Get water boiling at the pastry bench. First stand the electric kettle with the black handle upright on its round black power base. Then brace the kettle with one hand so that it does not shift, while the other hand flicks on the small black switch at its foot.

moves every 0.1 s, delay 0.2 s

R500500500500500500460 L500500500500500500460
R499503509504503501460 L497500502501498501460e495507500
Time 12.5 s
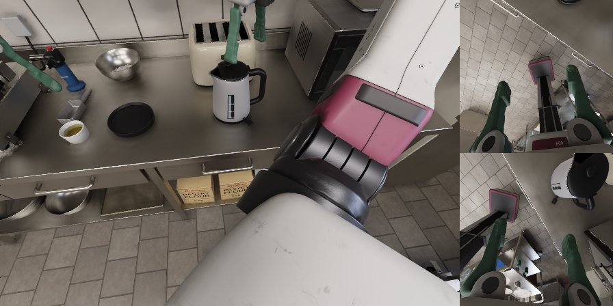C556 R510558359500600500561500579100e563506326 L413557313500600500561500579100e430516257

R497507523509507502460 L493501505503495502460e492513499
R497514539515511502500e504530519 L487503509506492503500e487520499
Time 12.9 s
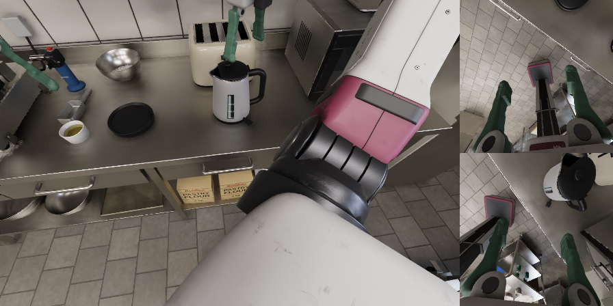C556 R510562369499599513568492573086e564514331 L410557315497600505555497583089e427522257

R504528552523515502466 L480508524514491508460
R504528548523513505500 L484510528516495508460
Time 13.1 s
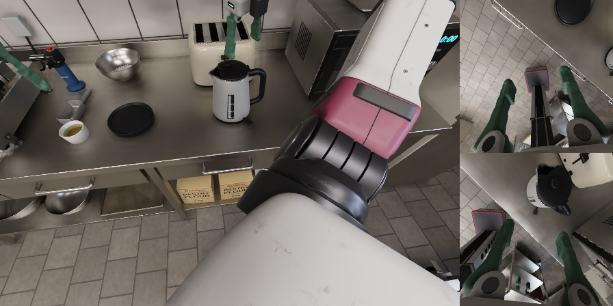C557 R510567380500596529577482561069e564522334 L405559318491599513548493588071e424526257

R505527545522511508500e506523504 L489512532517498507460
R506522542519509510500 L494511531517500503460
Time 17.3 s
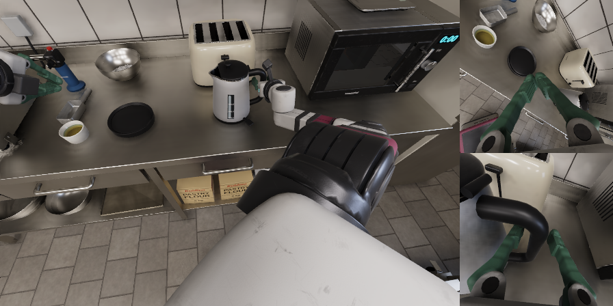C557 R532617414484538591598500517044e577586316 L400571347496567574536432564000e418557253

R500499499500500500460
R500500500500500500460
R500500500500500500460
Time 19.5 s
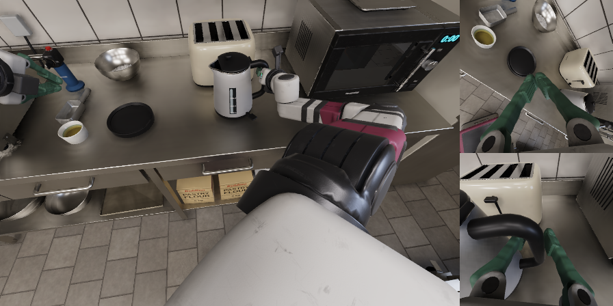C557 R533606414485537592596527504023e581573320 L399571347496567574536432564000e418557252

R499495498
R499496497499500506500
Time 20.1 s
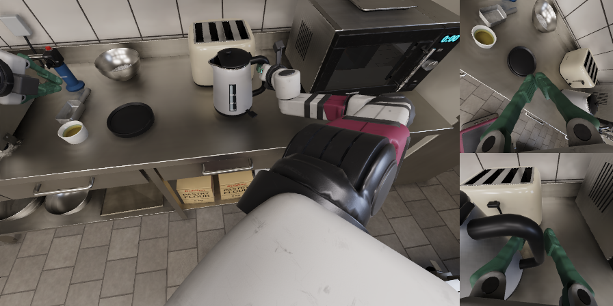C557 R533605414485538591596528504023e582571320 L399571347496567574536432564000e418557252

hold
hold
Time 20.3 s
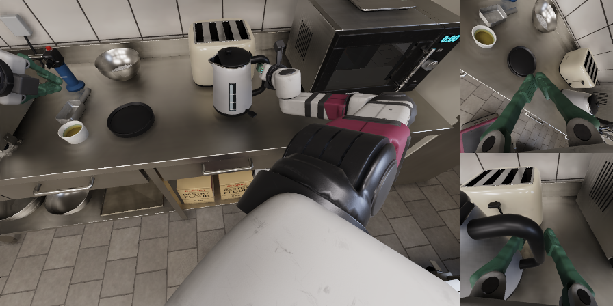C557 R533604414484538591596529504023e582570320 L399571347496567574536432564000e418557252

R498496497
hold
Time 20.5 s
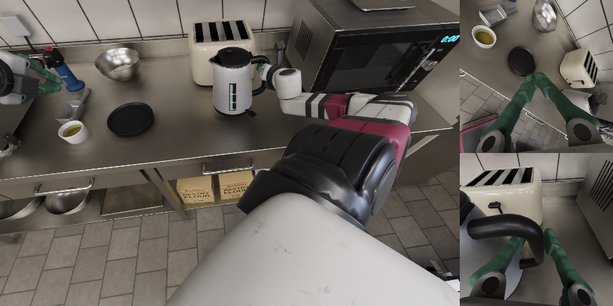C557 R533604414484537591595530504023e582570320 L399571347496567574536432564000e418557252

R496496496
R493496496499500506500
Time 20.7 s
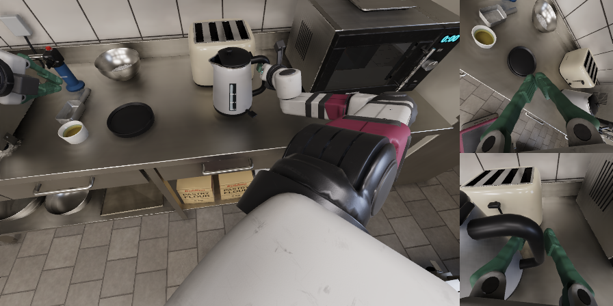C557 R533604414484537591595530504023e582571320 L399571347496567574536432564000e418557252

R488496495
R481496493
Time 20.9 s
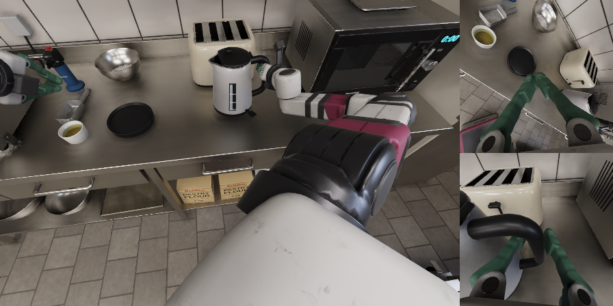C557 R532605414484537591595530504023e582572320 L399571347496567574536432564000e418557252

R474495492499501505500
R468494491499501506500
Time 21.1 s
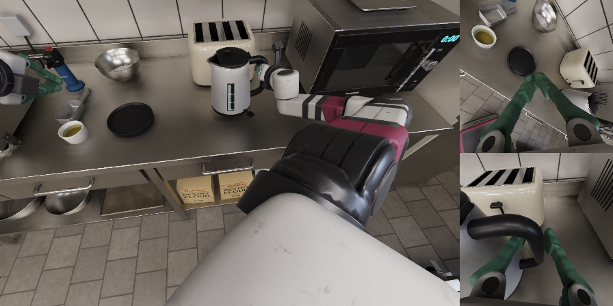C557 R530605414484537591595530504023e581573320 L399571347496567574536432564000e418557252

R463493490499501506500
R459493489500501507500
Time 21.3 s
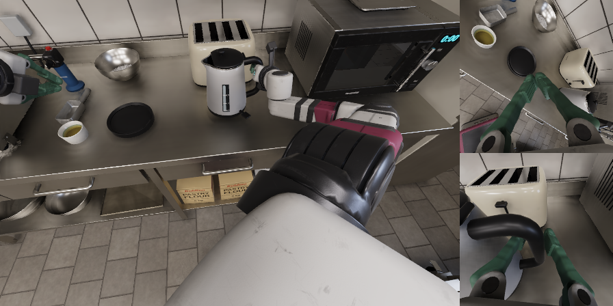C557 R524605413486537592596529503023e575583320 L399571347496567574536432564000e418557252

R455492489500501507500
R452492488500501507500
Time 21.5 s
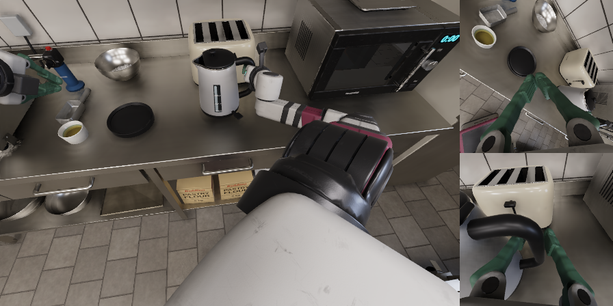C557 R516604411487538592596529502023e567592320 L399571347496567574536432564000e418557252

R450492488500502507500
R448492488
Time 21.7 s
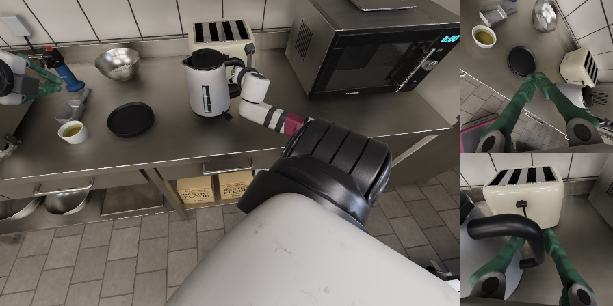C557 R509604410488537592595530501023e561596320 L399571347496567574536432564000e418557252

R446492488499501506500
R446493487499502506500
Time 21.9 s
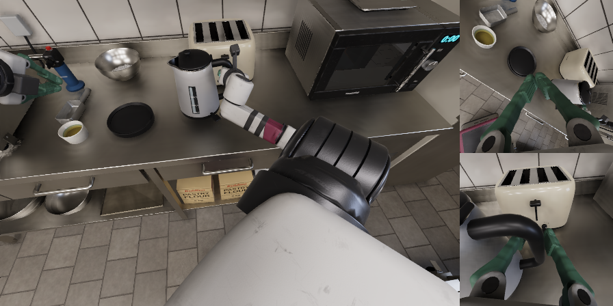C557 R498604408489537592595530499023e548603319 L399571347496567574536432564000e418557252

R446494487500502507500 L501498496
R446494487500501507500
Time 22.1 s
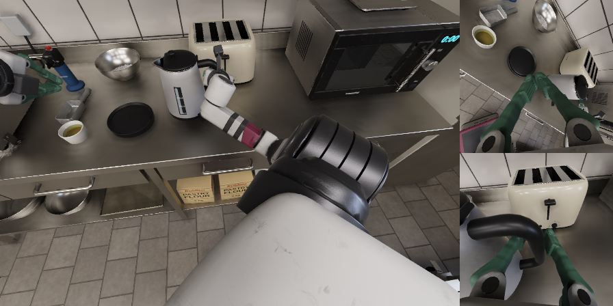C557 R487603406491537592595530498023e533607318 L400571347496567574536432564000e418557252

R448494487499501506500
R451494488499502506500
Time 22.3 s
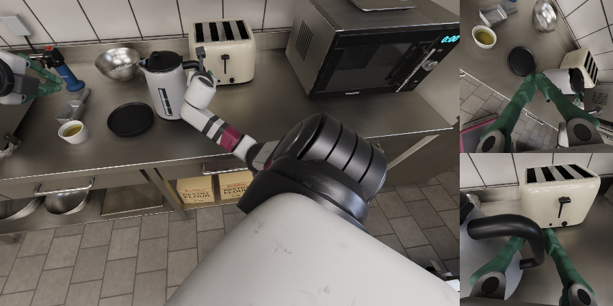C557 R475604404493537593595530496023e520609316 L400571347496567574536432564000e418557252

R453495489
R456495489500501506500
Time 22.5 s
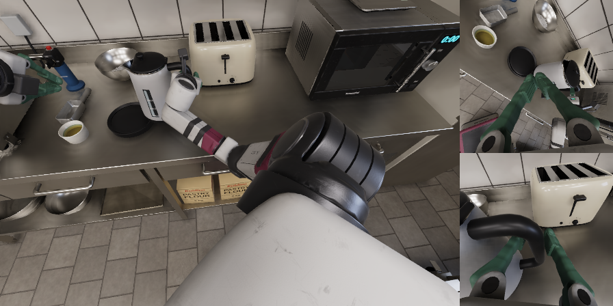C557 R463604402494537593595530494023e508607314 L400571347496567574536432564000e419557252

R460496489500501506500
R465496490500501506500
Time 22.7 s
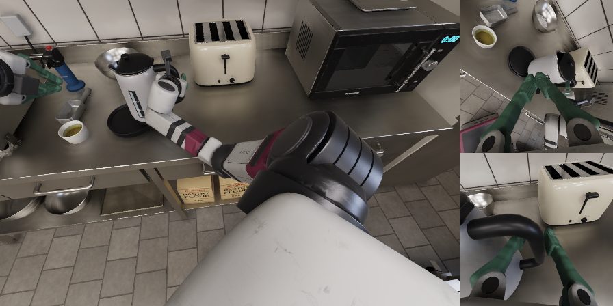C557 R453604401496537593595530493023e499604313 L400571347496567574536432564000e419557252

R470496491
R475496493499501506500
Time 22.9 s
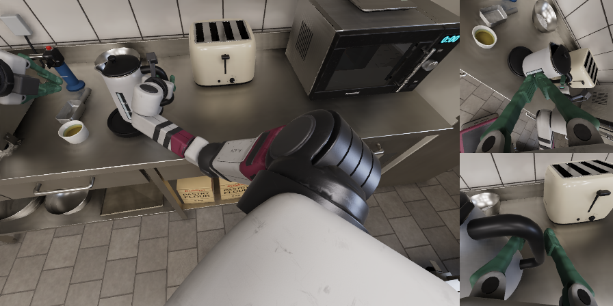C557 R444605399497537593595530491023e491600311 L400571347496567574536432564000e419557252

R482496494
R488496495
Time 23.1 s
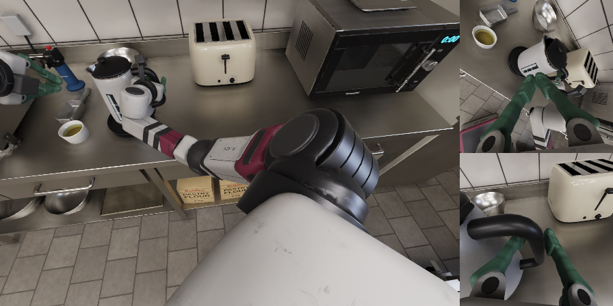C557 R435605398498537593595530491024e484595311 L400571347496567574536432564000e419557252

R494496495
R499495496
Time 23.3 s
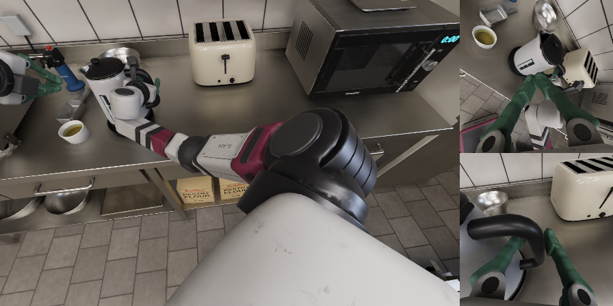C557 R432606397498537593595530490024e482593311 L400571347496567574536432564000e419557252

R501494497500500506500
hold
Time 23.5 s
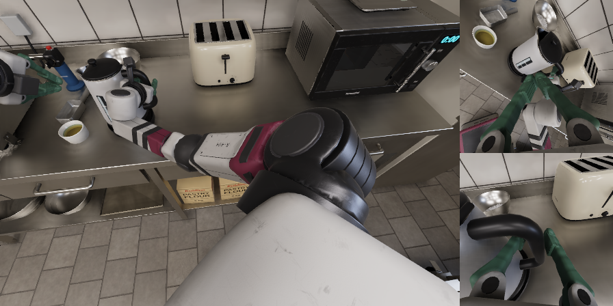C557 R430606397498537593595530490024e481592311 L400571347496567574536432564000e419557252

hold
R503500498501500505500
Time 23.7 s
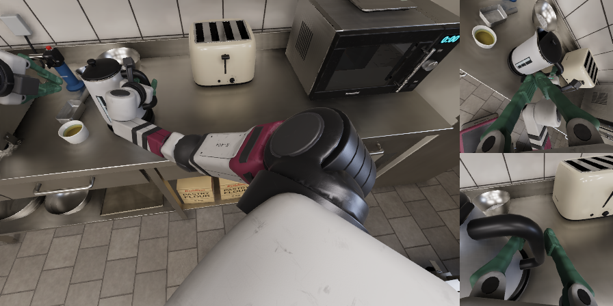C557 R430606397498537593595531490024e481592311 L400571347496567574536432564000e419557252

R504505499502500506500
R504507498
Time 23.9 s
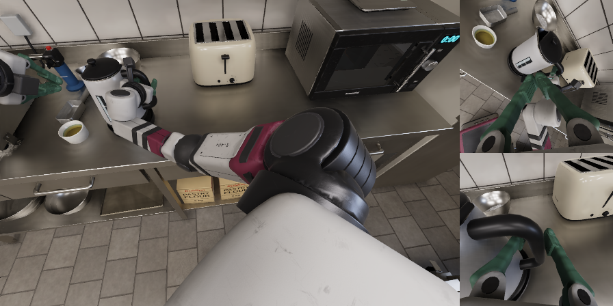C557 R430606397498536593595531490024e481592311 L400571347496567574536432564000e419557252

R502504498500500505500
R501503497
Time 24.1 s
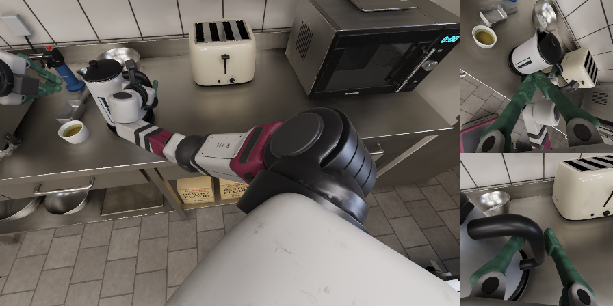C557 R431609397498535594594532491024e482593311 L400571347496567574536432564000e419557252

R501502496
R501501496
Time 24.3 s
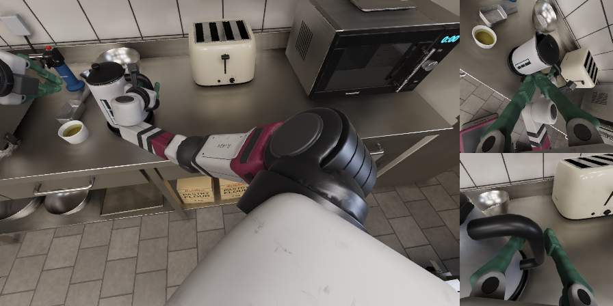C557 R431610397498534594594531491024e482593310 L400571347496567574536432564000e419557252

R501503497500500500515
hold
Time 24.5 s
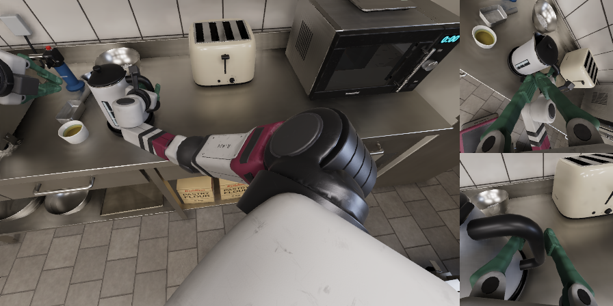C557 R431612397498534594595531491024e482593310 L400571347496567574536432564000e419557252

hold
R501502498
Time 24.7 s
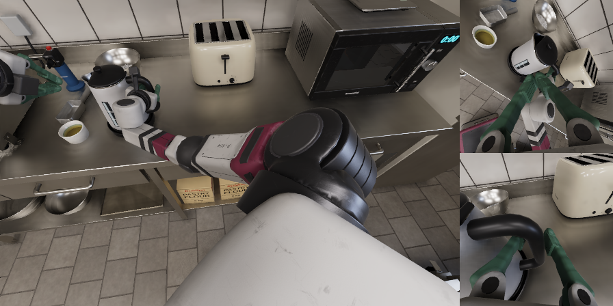C557 R431612398498534594595530491023e481593311 L400571347496567574536432564000e418557253

hold
R501501500500500501500
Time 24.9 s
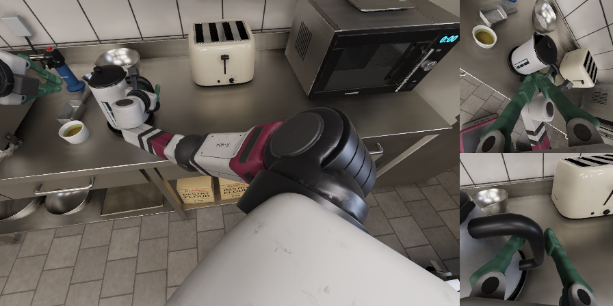C556 R431612398498534594595531491030e481593312 L399571347496567574536432564000e418557253

R501500500500500500500
R500501500500497497500
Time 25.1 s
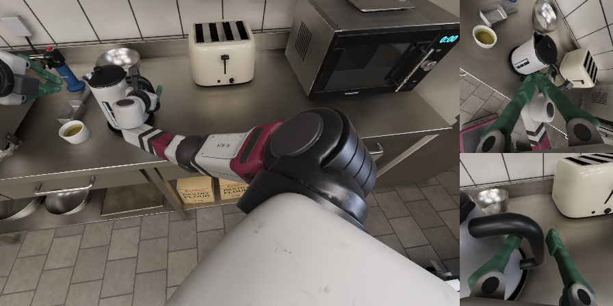C556 R431612398498534594595531491039e481593312 L399571347496567574536432564000e418557253

R499503500499494493500
R499503500499490489500
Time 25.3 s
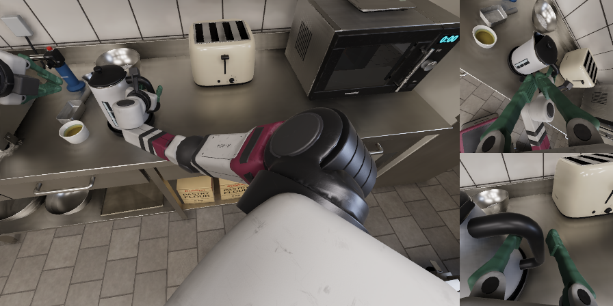C557 R431612398498534594595531491039e481593312 L399571347496567574536432564000e418557253

R499502500499487487500
R499501500500486487500
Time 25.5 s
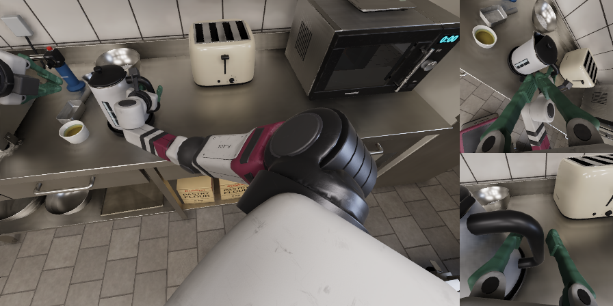C556 R431613398495535594596527495039e482594312 L400571347496567574536432564000e418557253

R499500499500486487500
R498500499499484489500
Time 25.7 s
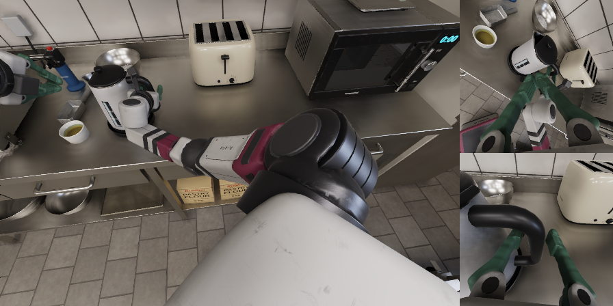C556 R430613398490536593598517504039e484596311 L400571347496567574536432564000e418557253

R497501499499482492500
R497501499498481495500
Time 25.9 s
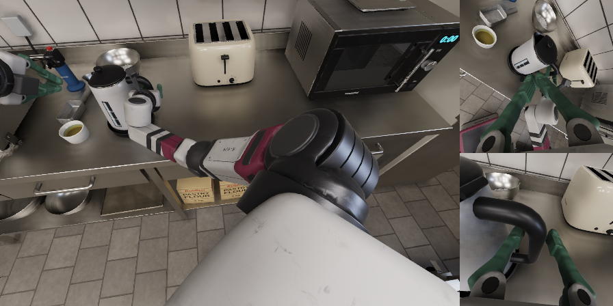C557 R430613398483537591599507515039e486598311 L400571347496567574536432564000e418557253

R497501499498481498500
R497500499498481499500
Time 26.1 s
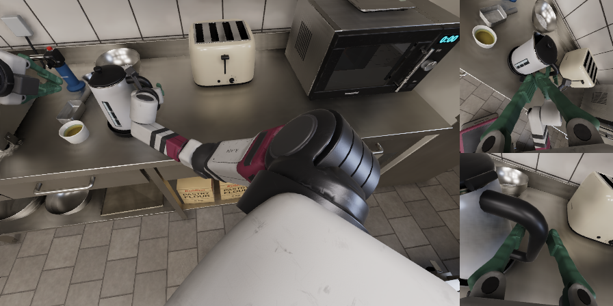C556 R429614398474540588596501528039e490600311 L400571347496567574536432563000e418557253

R498500498498481499500
R498500498499485499500
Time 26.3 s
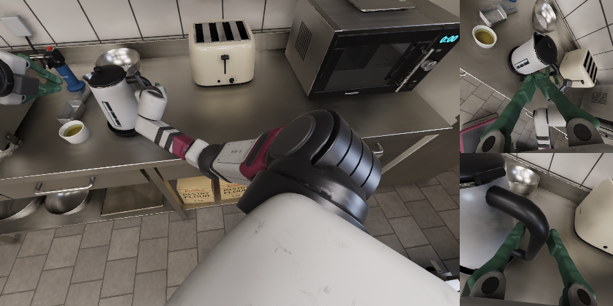C556 R429614397459542581589500545039e495603313 L400571347496567574536432563000e418557253

R498500498500490499461
R499500498500494500500
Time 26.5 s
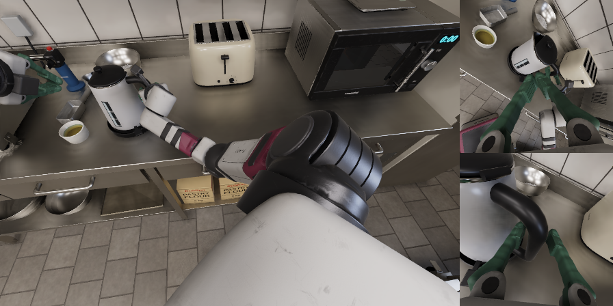C557 R428614397449543574582500557039e498604314 L399571347496567574536432564000e418557253

R499499499499498500500
hold
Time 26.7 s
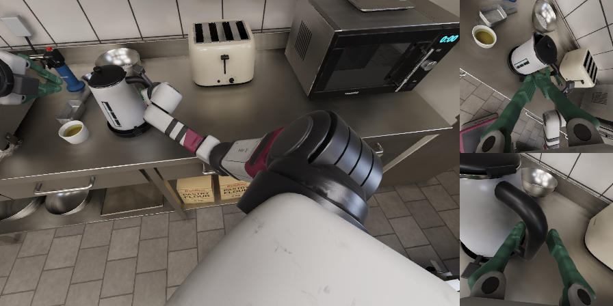C557 R428614397445544571579500561039e499604315 L399571347496567574536432564000e418557253

hold
hold
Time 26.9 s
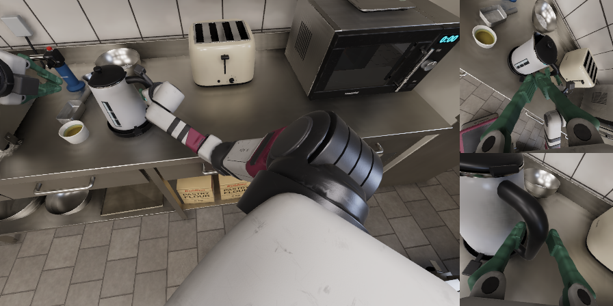C556 R428614397444544570578500563034e499604315 L399571347496567574536432564000e418557253

hold
hold
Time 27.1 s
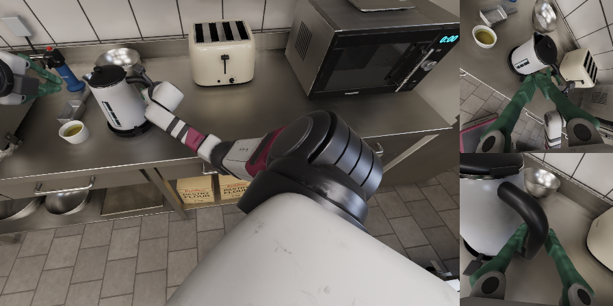C556 R428614397444544570578500562022e500604315 L399571347496567574536432564000e418557253

hold
hold
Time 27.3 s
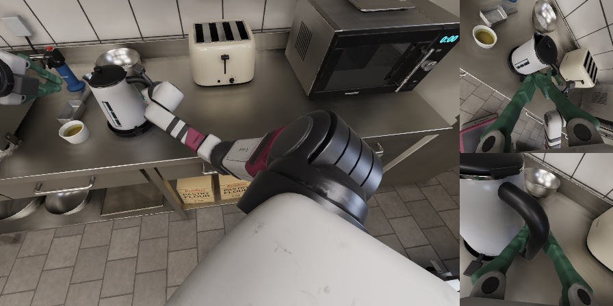C556 R428614397444544570578500562013e500604315 L399571347496567574536432564000e418557253

hold
hold
